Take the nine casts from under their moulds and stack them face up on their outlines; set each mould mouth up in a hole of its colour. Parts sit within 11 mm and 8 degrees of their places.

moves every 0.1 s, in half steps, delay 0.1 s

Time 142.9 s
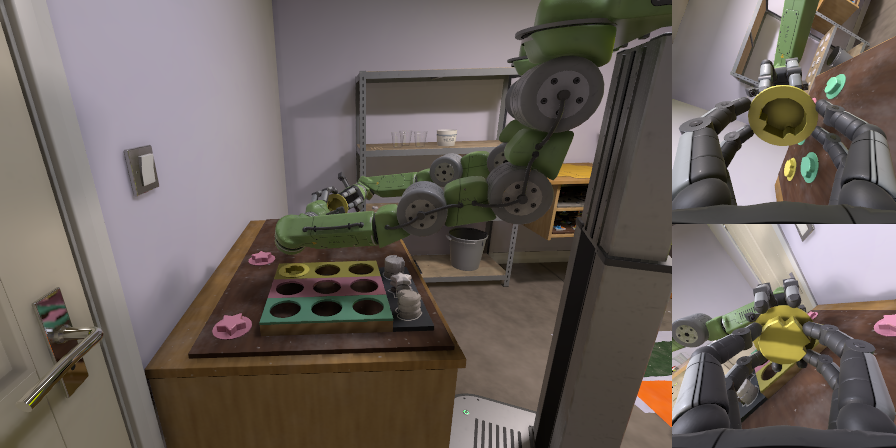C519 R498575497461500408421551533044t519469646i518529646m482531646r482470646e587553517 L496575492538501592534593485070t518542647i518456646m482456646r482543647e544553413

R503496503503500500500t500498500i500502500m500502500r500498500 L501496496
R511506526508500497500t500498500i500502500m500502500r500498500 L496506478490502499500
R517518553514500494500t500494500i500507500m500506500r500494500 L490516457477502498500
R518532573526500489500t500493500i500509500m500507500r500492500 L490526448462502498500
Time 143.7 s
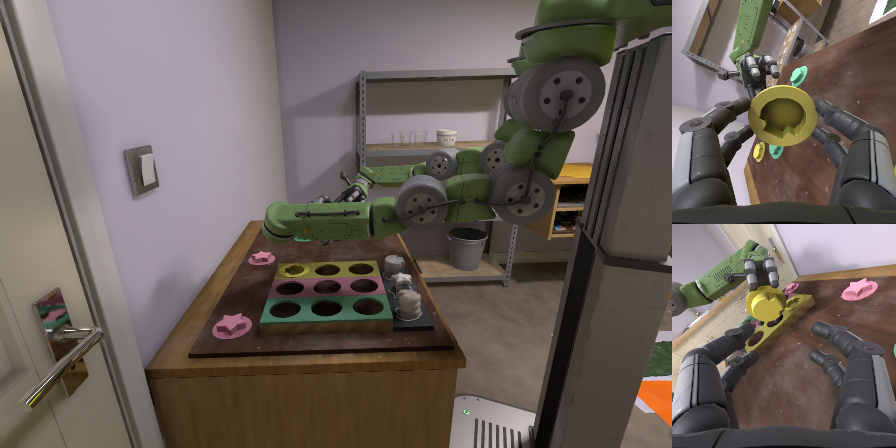C519 R502586517463533413427548549063t519460646i518539646m482539646r482461646e584547526 L493584478540537584535578449070t518542647i518456646m482455646r482542647e543548410

R510544582553502477500t499500500 L500532457438494503500
R510538582555502477500 L502528459438492506500
R510534582555502477500 L501522460441490509500
R509526580555502477500 L501518460441488512500
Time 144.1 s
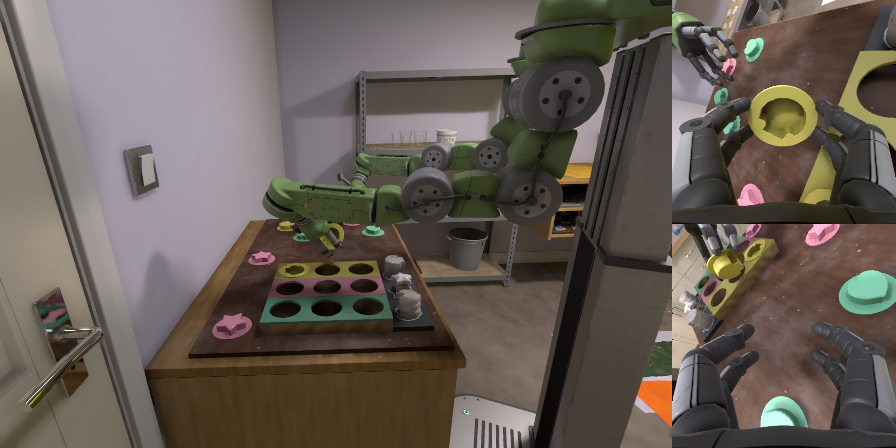C519 R504596536471568432435538566064t518460646i518540646m482540646r482461646e582544530 L492592469534571562537550422070t518542647i518456646m482455646r482542647e546544411

R507520582555502477500 L501514460441486515500
R506510580555502477500 L501506460444484517500
R507502579554502476500 L502500459446482521500
R508492575553502477500 L502494462450482523500
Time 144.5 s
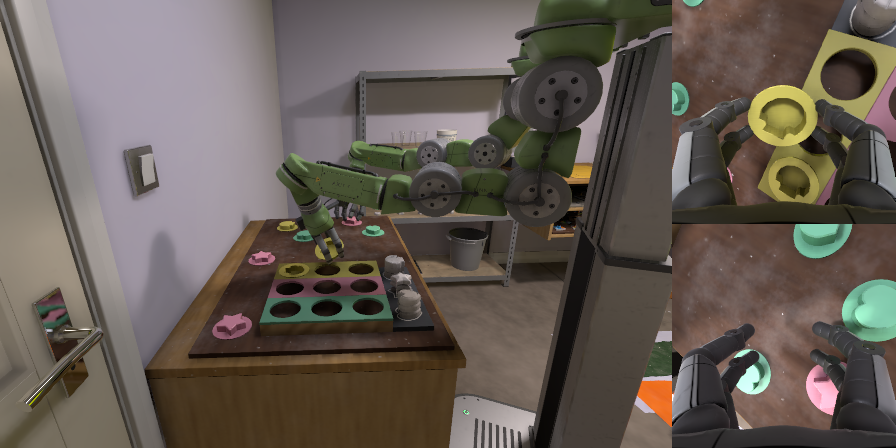C519 R506601554484592463441521578064t518460646i518540646m482540646r482461646e577540530 L491595460520593531543520412070t518542647i518456646m482455646r482542647e553543414

R508486569550500480500 L502492464455484524500
R506486559544500483500 L503496470466486520500
R503488545533500487500 L503504479475490516500
R503496524519500493500 L502510489486496509500
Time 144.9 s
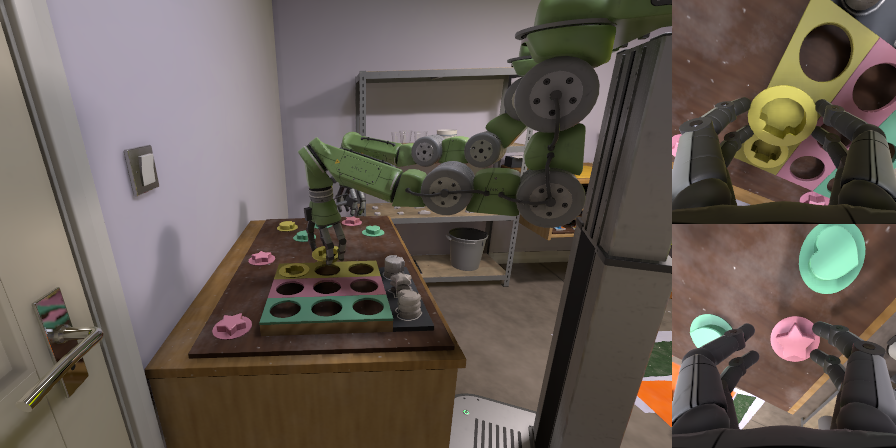C519 R508599570498600494443503582064t518460646i518540646m482540646r482461646e573538529 L491594452502600504551502414070t518542647i518456646m482455646r482542647e559544416

R500502506 L501510496
R503506497503500500500 L501506499500500500500
hold
hold
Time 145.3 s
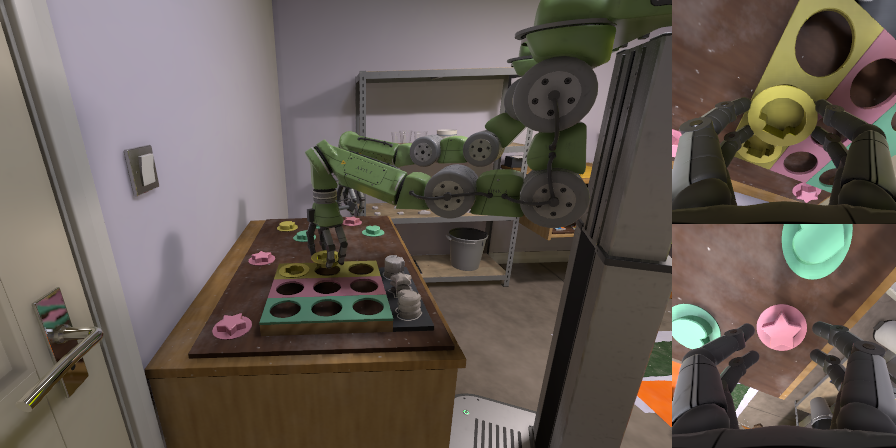C519 R508600572500600500443500582064t518460646i518540646m482540646r482461646e573539529 L491596452500600500552500415070t518542647i518456646m482455646r482542647e559545416

R501498496
hold
hold
R501498496
hold
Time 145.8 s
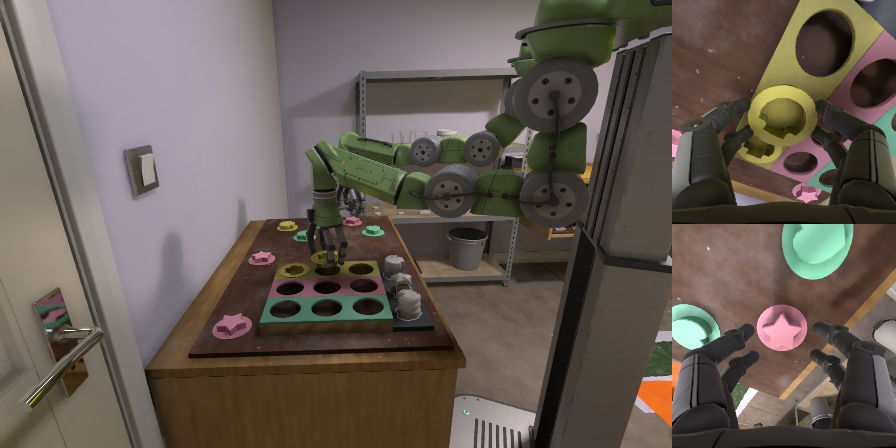C519 R508600572500600500443500582064t518460646i518540646m482540646r482461646e573539529 L491596452500600500552500415070t518542647i518456646m482455646r482542647e559545416

hold
R503498497
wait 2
R503512497500502500500t500505500i500495500m500495500r500505500 L503508497
R504528496 L504516496
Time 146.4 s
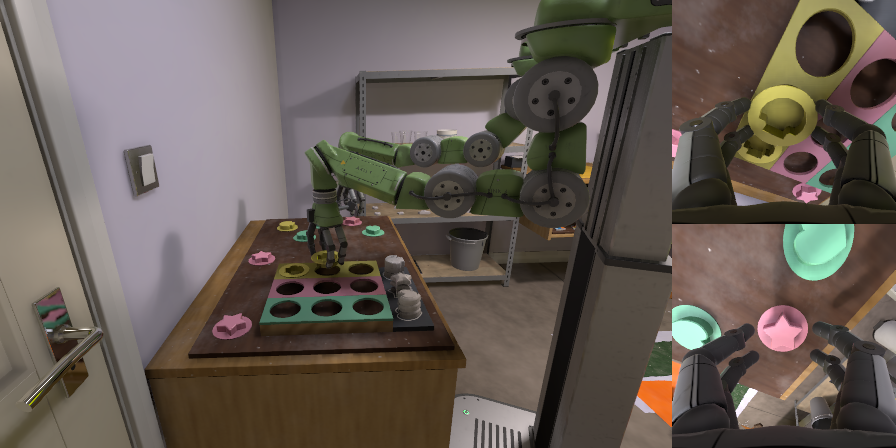C519 R508600571500600500444499583064t518460646i518540646m482540646r482461646e573539528 L491596452500600500552500415070t518542647i518456646m482455646r482542647e559546416

R504534496499502499500t500505500i500495500m500495500 L504522496
R504530498t500502500 L503520497
R504526498t500505499i500492499m500492499r500508499 L503518497
R503522497t500501500i500499500m500498500r500501500 L501512499
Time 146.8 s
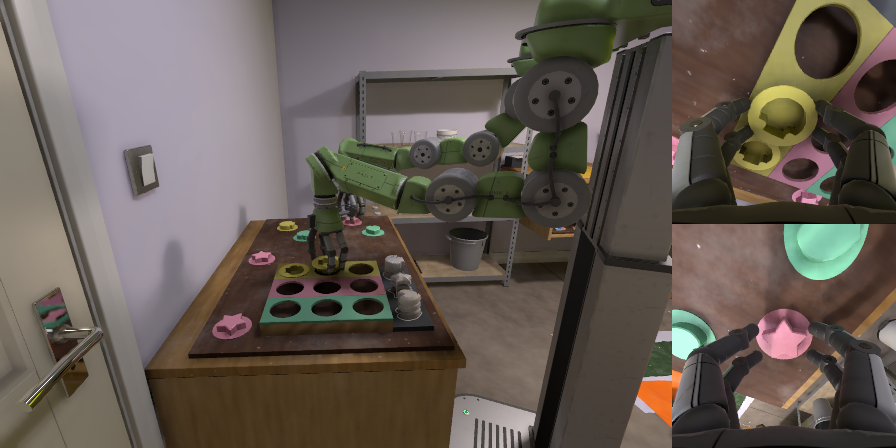C519 R508607571501600499445501583053t518465646i518534646m482535646r482465646e573541529 L491601451500600500552500415070t518542647i518456646m482455646r482542647e560548416

R501512499t500505500i500494500m500494500r500506500 L503508497
R501506499t500499501i500502501m500502501r500498501 L501504499
hold
Rm500503500
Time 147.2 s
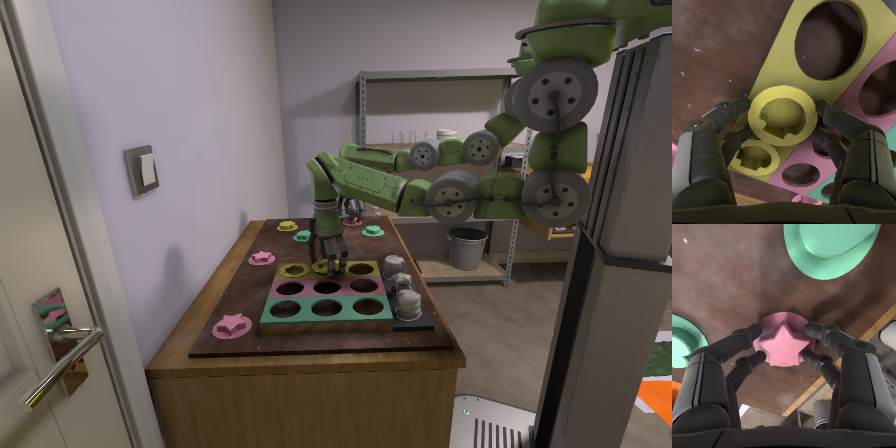C519 R508610571501600500445501583047t518468647i518531646m482531647r482469646e573542529 L491602451500600500552500415070t518542647i518456646m482455646r482542647e560548416

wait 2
Rt500503500i500497500m500497500r500503500 Lt500499500i500503500m500503500r500498500
Rt500509500i500491500m500491500r500508500 Lt500499500i500501500m500501500r500499500
Rt500513500i500488500m500488500r500512500 Lt500501500i500499500m500499500r500501500
Rt500513500i500488500m500488500r500512500 Lt500501500i500498500m500498500r500502500
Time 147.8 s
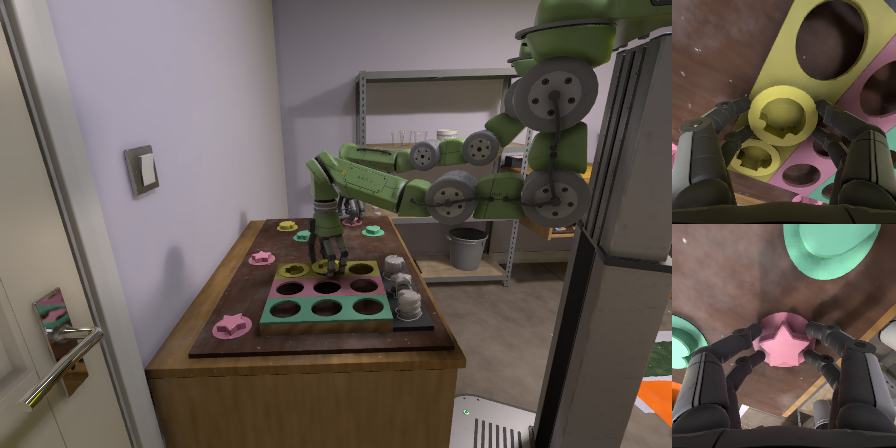C519 R508610571500600500445501583039t518473647i518528647m482528647r482472647e573542529 L491602451500600500552500415071t518542647i518455646m482455646r482543647e560548416

Rt500512500i500488500m500488500r500512500 Lt500502500i500498500m500498500r500502500
Rt500501499i500498499m500496499r500504499 Lt500502500i500497500m500497500r500503500
Rt500501498i500496497m500491496r500509496 Lt500506500i500495500m500495500r500505500
Rt500502497i500493496m500486494r500514494 Li500497500m500497500
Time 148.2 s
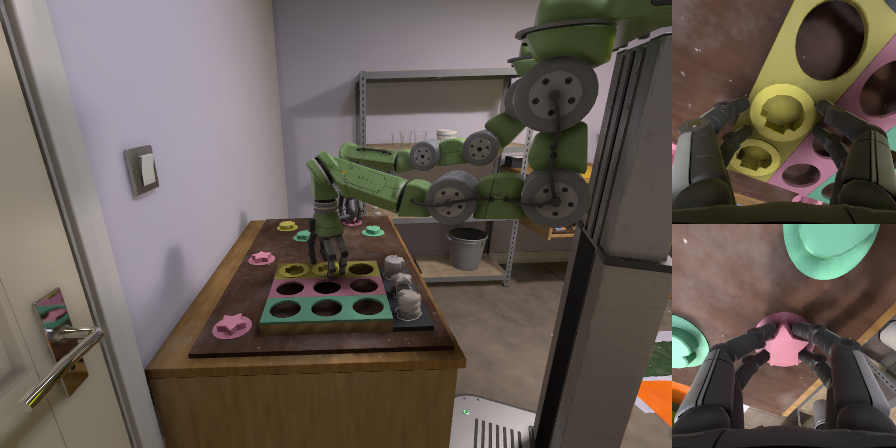C519 R508610571500600500445500583018t518483646i518517646m482525648r482475648e573542529 L491602451500600500552500415076t518545647i518453646m482452646r482545647e560548416

Lm500499500
hold
Ri500498499
hold
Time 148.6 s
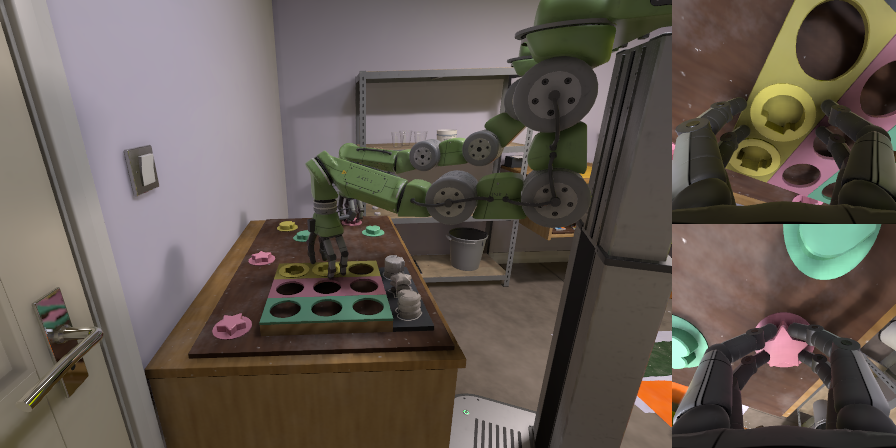C519 R508610571500600500445501583011t518486644i518512644m482524646r482476647e573542529 L491602451500600500552500415083t518549647i518450646m482450646r482549647e560548416

R504494496 L503494497
R502476489495500503500e503504500 L503468500503502497500
R500460476486498506500 L502446504508504494500
R497470452472496513500 L502452515520510486500
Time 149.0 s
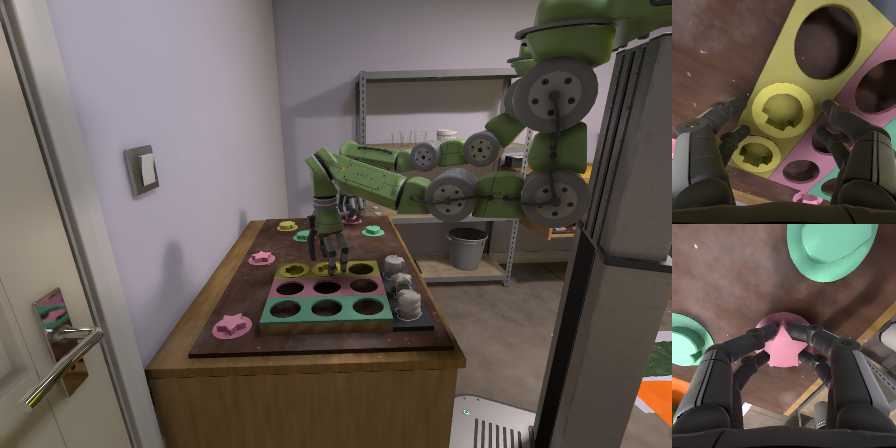C519 R508606569498600495444503583011t518486644i518512643m482524646r482476647e574543528 L491597452502600503551501414083t518549647i518450646m482450646r482549647e559545416

R495488428461492519500 L501474525534514480500
R494498414452492524500 L500488533545518476500
R492494410448492526500 L501492535551520476500
R491488408446492527500 L502490537554520479500
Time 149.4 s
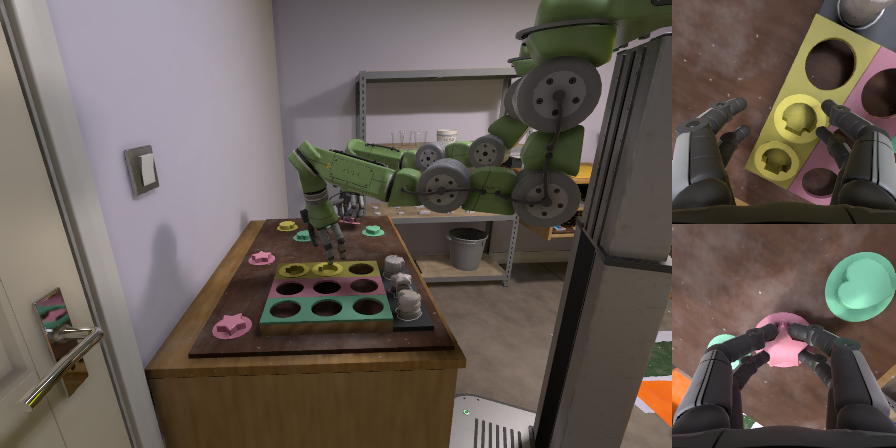C519 R506604552484592465438518576011t518486644i518512643m482524646r482476647e579544528 L492593459519593530542520411083t518549647i518450646m482450646r482549647e552541414

R491480408446492527500 L502488537557518481500
R492470407446492527500 L504484538559516485500
R492462407448492528500 L504478538560514490500
R492456410448494528500 L505474537562512491500
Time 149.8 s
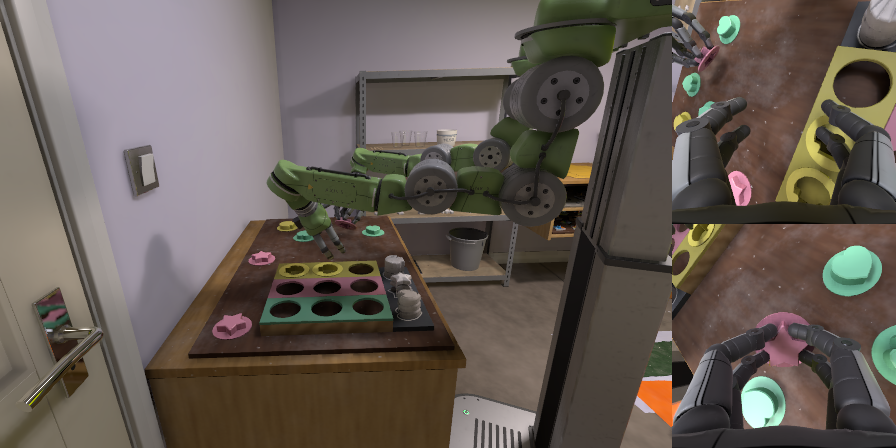C519 R503598532471569434429531564011t518486644i518512643m482524646r482476647e583547527 L492589468535571561535550421083t518549647i518450646m482450646r482549647e546542411

R492452413449494527500 L505474537562510494500
R491448414452494527500 L504472538562506497500
R491446414452494527500 L504470538562504499500
R491444417452496527500 L506468538561500501500
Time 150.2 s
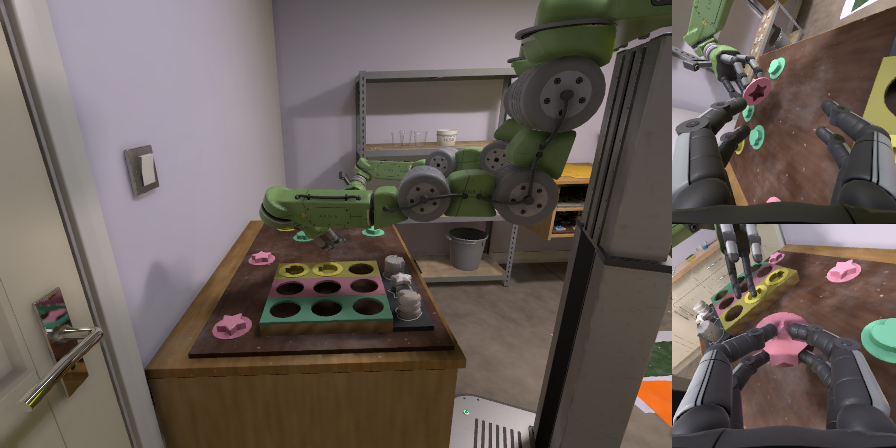C519 R500586514463537415420535549011t518486644i518512643m482524646r482476647e585549523 L493582477541538583533579448083t518549647i518450646m482450646r482549647e542546410

R493444418453498525500 L506468538560498502500
R495448428459498522500 L506474532551498503500
R495458439466498518500 L504478525543496503500
R496472462478498513500 L504484517527496503500
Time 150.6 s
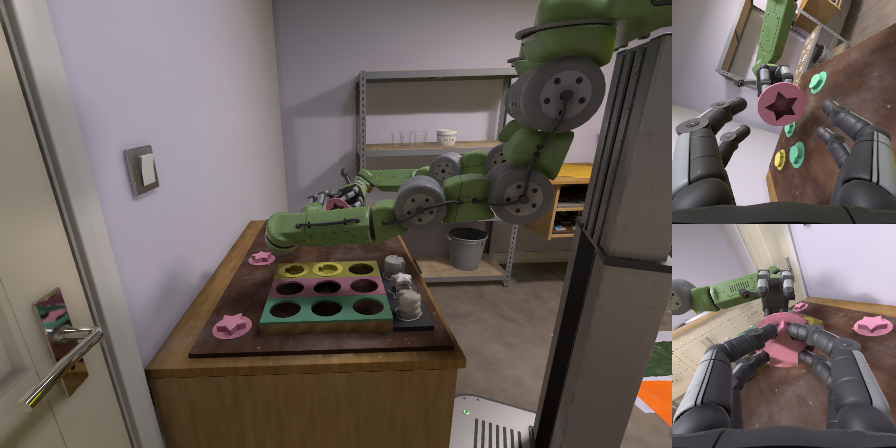C519 R498575499461506408414534538011t518486644i518512643m482524646r482476647e587553517 L493576484539505592532593481083t518549647i518450646m482450646r482549647e541550411

R499488480489500506500 L505492507513498501500
R503494494
hold
R503498500 L503498500
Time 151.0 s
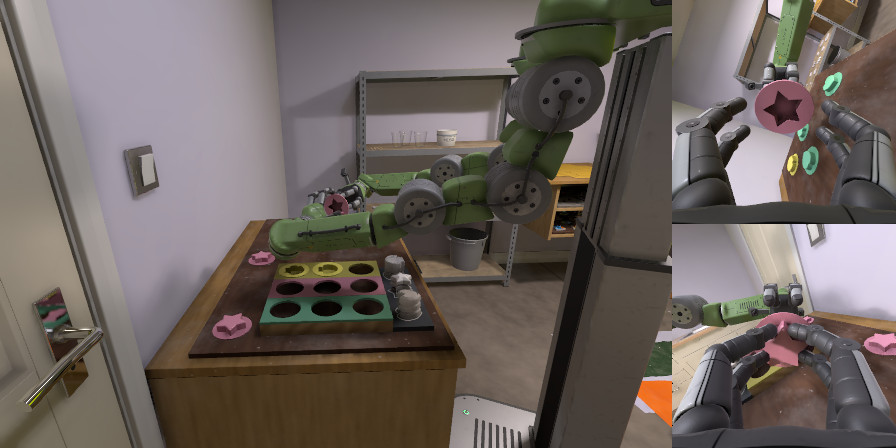C519 R498573497461500408413534537011t518486644i518512643m482524646r482476647e587554516 L494575485538500592532594487083t518549647i518450646m482450646r482549647e542551411

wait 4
R503498500
hold
hold
L508500512
R503500500 L513500522
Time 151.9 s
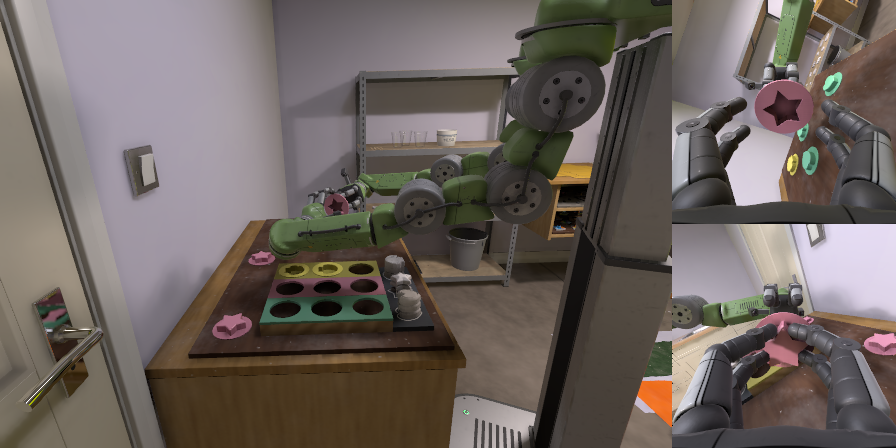C519 R498573497461500408413534537011t518486644i518512643m482524646r482476647e587554516 L494575486538500592532594487083t518549647i518450646m482450646r482549647e542551411

L514500526
L513498522
L509498516
L506498508500498500500
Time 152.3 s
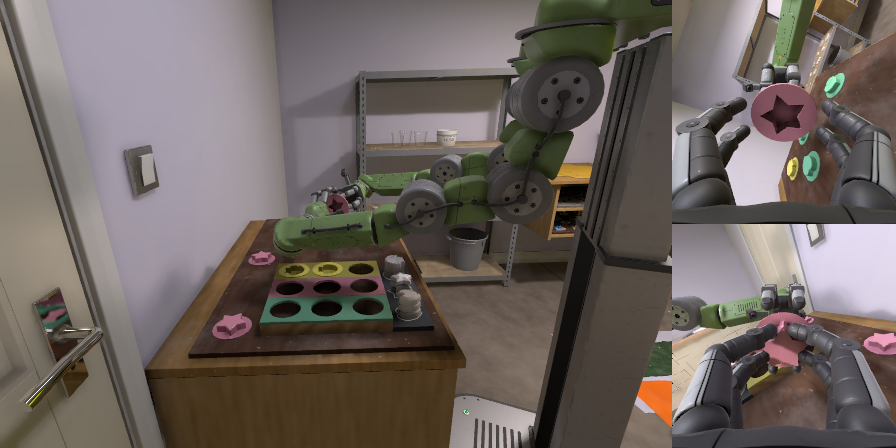C519 R498573497461500408413534537011t518486644i518512643m482524646r482476647e587554516 L496575491539500592532594487083t518549647i518450646m482450646r482549647e543552413

L503498503
L503498500
hold
hold
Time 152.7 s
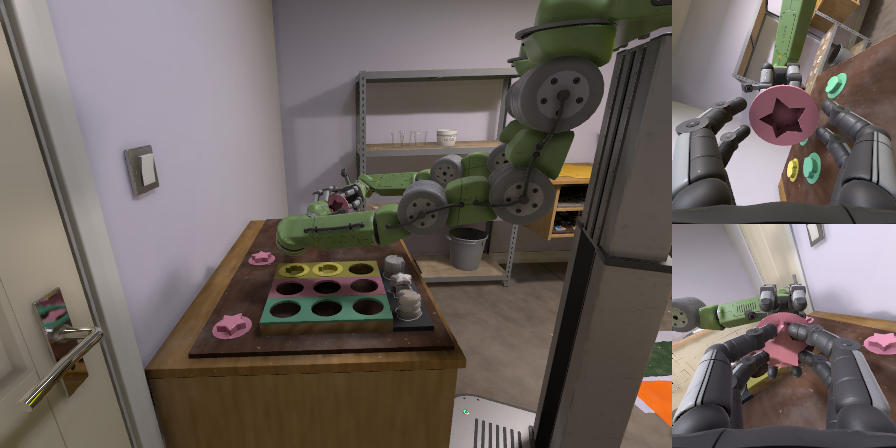C519 R498573497461500408413534537011t518486644i518512643m482524646r482476647e587554516 L496575492538500593532594487083t518549647i518450646m482450646r482549647e544552413

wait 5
L501498499499502501500
L501498499496504502500
hold
hold
hold
